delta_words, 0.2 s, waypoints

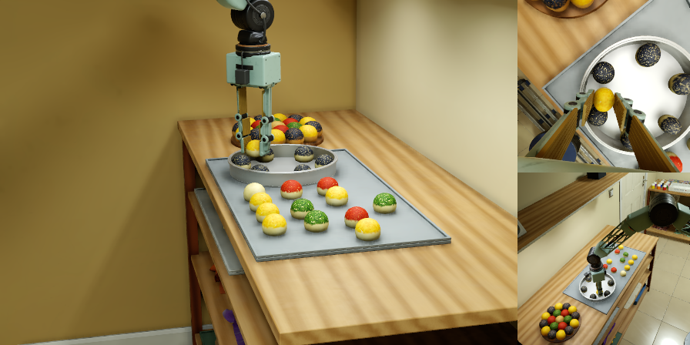R -23 558 2192, -1 100 0, 83 0 -56, 44. Base. Camera 630, -1 28 96, 100 2 0

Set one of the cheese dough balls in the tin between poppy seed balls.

R down 24 tipaway 0 close 1 B500500500
